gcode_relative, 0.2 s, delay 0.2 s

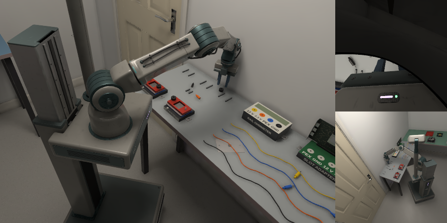R 483 504 854, 0 0 -100, 96 -28 0, 31. Base. Camera 382 -634 1617, -12 74 -66, 98 19 4

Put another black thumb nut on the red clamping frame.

G91 G1 X-0.3 Y0.4 Z-6.1
